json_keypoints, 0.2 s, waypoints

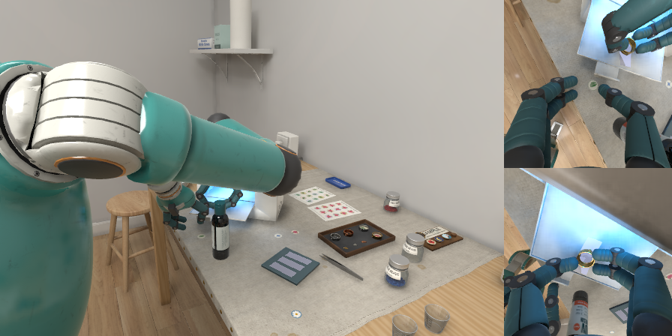R 526 -142 817, 0 1 -100, 61 -79 -1, 18, tips 0 -21 130, 12 13 130, -12 13 131. L 430 -104 815, 56 2 -83, 32 -93 19, 30, tips 0 24 145, 12 -23 147, -12 -23 147. Base. Camera -203 -515 1226, 88 34 -33, 36 -93 1
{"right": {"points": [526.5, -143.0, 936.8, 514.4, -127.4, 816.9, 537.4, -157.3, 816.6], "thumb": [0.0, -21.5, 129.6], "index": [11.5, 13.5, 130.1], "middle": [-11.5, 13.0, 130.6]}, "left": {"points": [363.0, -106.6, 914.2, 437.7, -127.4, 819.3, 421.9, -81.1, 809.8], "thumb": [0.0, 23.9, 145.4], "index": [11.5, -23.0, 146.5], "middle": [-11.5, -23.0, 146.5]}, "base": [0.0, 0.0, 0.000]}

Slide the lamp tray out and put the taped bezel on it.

{"right": {"points": [527.3, -143.0, 930.8, 519.7, -132.9, 810.9, 534.2, -151.7, 810.7], "thumb": [0.0, -18.2, 127.7], "index": [11.5, 10.4, 128.5], "middle": [-11.5, 11.1, 129.6]}, "left": {"points": [363.0, -106.0, 914.3, 437.5, -127.7, 819.4, 422.2, -80.7, 810.0], "thumb": [0.0, 24.5, 145.9], "index": [11.5, -22.8, 145.8], "middle": [-11.5, -22.8, 145.8]}, "base": [-0.1, 0.0, 0.000]}
